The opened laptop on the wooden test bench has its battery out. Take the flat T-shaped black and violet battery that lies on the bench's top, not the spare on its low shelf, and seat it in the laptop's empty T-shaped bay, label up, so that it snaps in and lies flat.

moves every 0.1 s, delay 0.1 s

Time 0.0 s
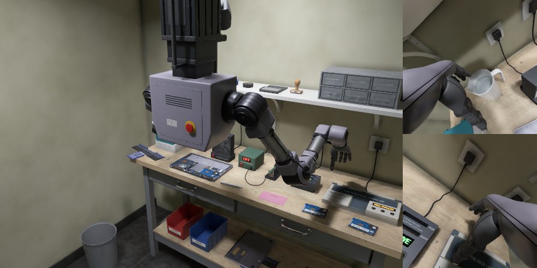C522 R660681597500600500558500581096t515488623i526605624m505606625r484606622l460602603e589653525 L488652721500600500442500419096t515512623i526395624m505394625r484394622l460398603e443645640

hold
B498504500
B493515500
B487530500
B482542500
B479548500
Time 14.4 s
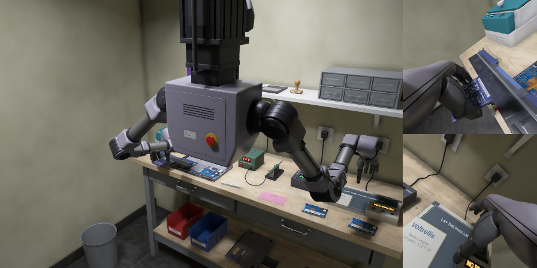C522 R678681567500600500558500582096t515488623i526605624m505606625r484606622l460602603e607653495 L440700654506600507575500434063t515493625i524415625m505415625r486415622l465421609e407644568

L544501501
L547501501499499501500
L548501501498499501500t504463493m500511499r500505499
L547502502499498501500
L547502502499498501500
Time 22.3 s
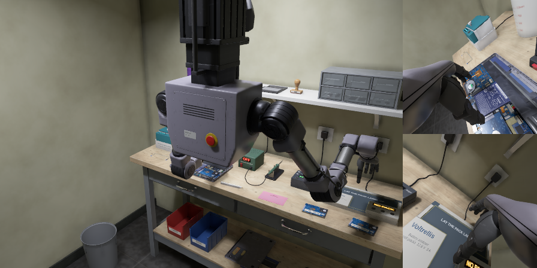C522 R678681567500600500558500582096t515488623i526605624m505606625r484606622l460602603e607653495 L486690651500600499581499441088t515504624i525402625m505401626r485402622l462404606e473668567

L493495489
L495497493
hold
hold
hold
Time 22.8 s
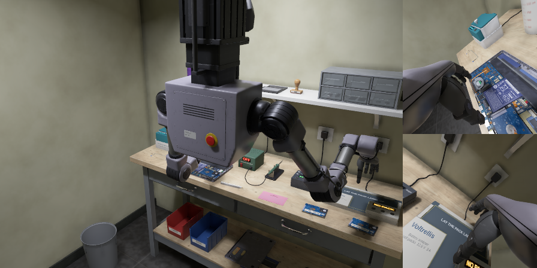C522 R678681567500600500558500582096t515488623i526605624m505606625r484606622l460602603e607653495 L482687646500600499581499442088t515504624i525402625m505401626r485402622l462404606e469668563

L506505507t500495500i500504500m500503500r500504500l501503501
L511511516i500505500m500504500r500505500
L517515524m500504500
L519519527t500493501i500503501m500502500
L520522527500500501500t500500501i500501500m500502500l500502501
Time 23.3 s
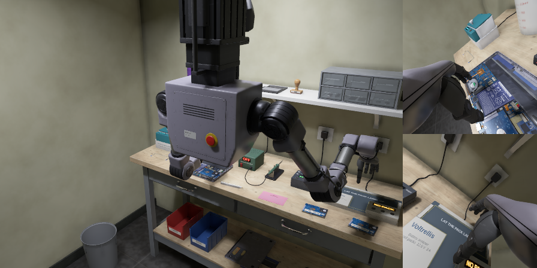C522 R678681567500600500558500581096t515488623i526605624m505606625r484606622l460602603e607653495 L487691652500600499581499442079t515500624i525407625m505405626r485406622l462407607e473667568

L518524525t500501500i500499500m500501500
L513523518i500499500l500501501
L507521510i500499500l500499500
L503516504t500501500
L502511503500500500500
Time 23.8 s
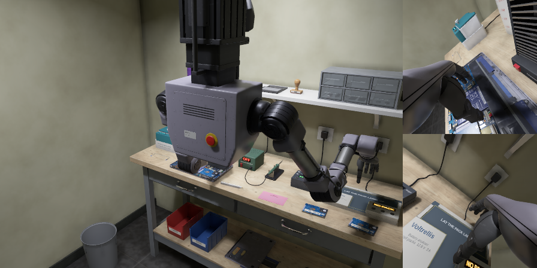C522 R678681567500600500558500581096t515488623i526605624m505606625r484606622l460602603e607653495 L495703663499600498581500442077t515499625i525407626m505407626r485407622l463408608e481664575

L501506502
hold
hold
hold
L506501509t500501500i500499500m500499500r500499500l500499500
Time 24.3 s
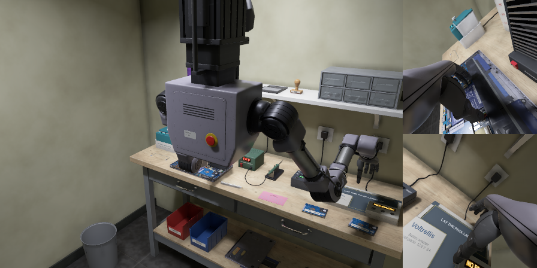C522 R678681567500600500558500582096t515488623i526605624m505606625r484606622l460602603e607653495 L496706663499600498581500442078t515500625i525407626m505407626r485407622l462407608e482664576

L511502517501500501500
L509503513
L503506503
L499508498
L498508498
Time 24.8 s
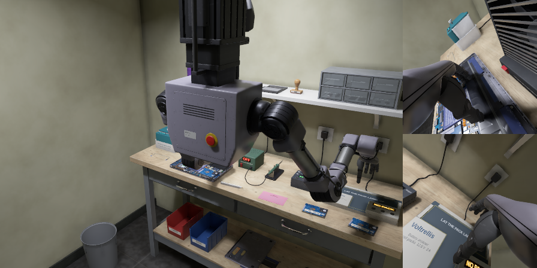C522 R678681567500600500558500581096t515488623i526605624m505606625r484606622l460602603e607653495 L499709668498600499581501442080t515501625i525406626m505406625r485406622l462408608e485662580

L498509497
L499510496
L499511496t501497500
Lm500497501
hold
Lt501495501m500496501
hold
Lt501494501
L500510496t502494501i500500499m500495501
L499509496t502493501
L499507496
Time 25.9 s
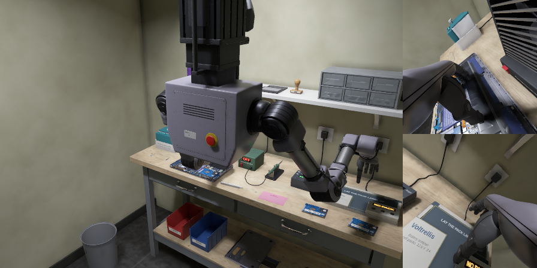C522 R678681567500600500558500582096t515488623i526605624m505606625r484606622l460602603e607653495 L498709668498600499581501442081t514503624i525406625m505407625r485406622l462408608e484662579

L499505496t502493501m500495502
L498503496i500500501
L495503493499500500500
L493502489
L492502486t500499500
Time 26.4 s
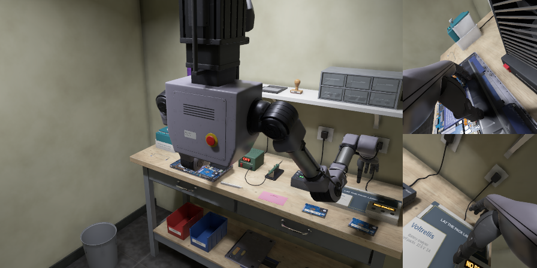C522 R678681567500600500558500581096t515488623i526605624m505606625r484606622l460602603e607653495 L498708666498600499581501441077t517497625i525406626m505403626r485406622l462408608e484663578

L493502487498500500500t499503500m500500499
L495502491t499504500m500502500
Lt499503500i500499500m500497500
Lt499496500i500502500m500499500
Lt500487501i500506501m500502500
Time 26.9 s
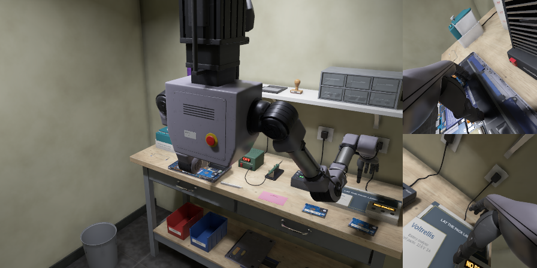C522 R678680567500600500558500582096t515488623i526605624m505606625r484606622l460602603e607653495 L496708663498600498580500441081t516499625i525405626m505401626r485406622l462408608e481664575

L498501498t500484500i499508501m500503500
L498497498t500491501i500503501m500503500r500499500l500498499
L498493499t500502500i500496500m500502500r500497500l499497499
L498484499500499500500t500514499i501491499r500496500l499496498
L499476498i501492499l499496498
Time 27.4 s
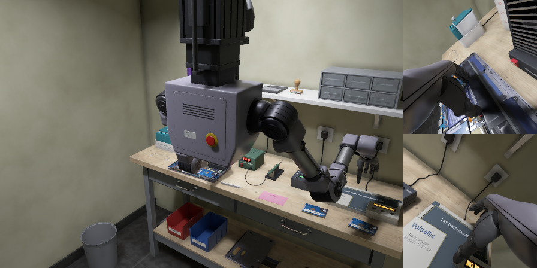C522 R678681567500600500558500582096t515488623i526605624m505606625r484606622l460602603e607653495 L495706662498600498581500441073t515493626i525408627m505402626r485404622l462407608e481664575

L493471491t500508499
L486469483500499499500
L481475474
L478480470
L480487473500500500500
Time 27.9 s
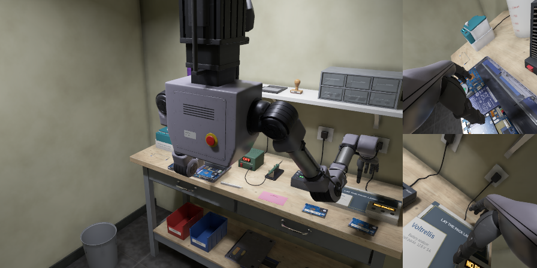C522 R678681567500600500558500582096t515488623i526605624m505606625r484606622l460602603e607653495 L489691654500600499581499442087t515504625i525402626m505402626r485402622l462407608e476666570

L484491479
L489494486500499500500
L493496490
L497498495500500500500
hold
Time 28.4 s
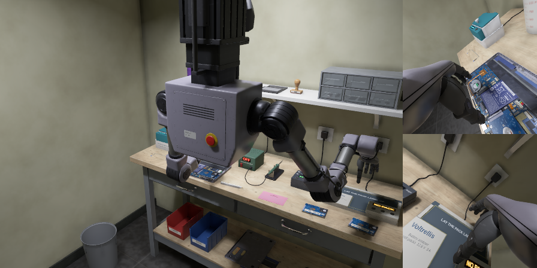C522 R678681567500600500558500582096t515488623i526605624m505606625r484606622l460602603e607653495 L482687645500600499582499443087t515504625i525402626m505402626r485402622l462407608e469669563

hold
hold
hold
hold
hold
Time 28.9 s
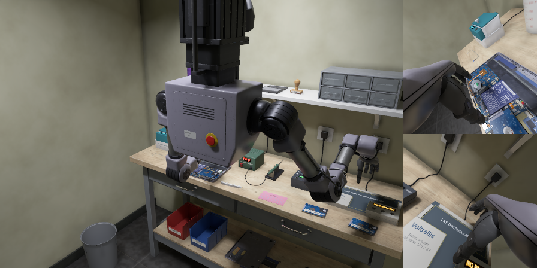C522 R678681567500600500558500582096t515488623i526605624m505606625r484606622l460602603e607653495 L482687645500600499582499442087t515504625i525402626m505402626r485402622l462407608e469669562

hold
hold
hold
hold
hold
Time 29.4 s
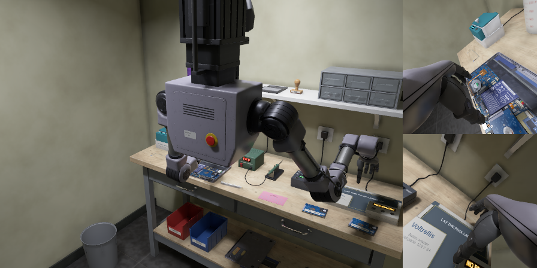C522 R678681567500600500558500582096t515488623i526605624m505606625r484606622l460602603e607653495 L482687645500600499582499442087t515504625i525402626m505402626r485402622l462407608e469669563

done
